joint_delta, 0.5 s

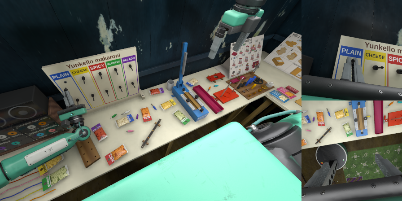R joints 14 112 7 119 119 -97 30, 395 -443 519, 0 0 -100, 1 -100 0, 110. L joints 55 36 -95 94 -75 -85 -59, 677 170 296, 81 0 59, 0 -100 0, 3. Torso joints 700. Base. Camera 136 -22 746, 57 -28 -78, -43 -90 1

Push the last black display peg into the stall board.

L506486505469488502518497
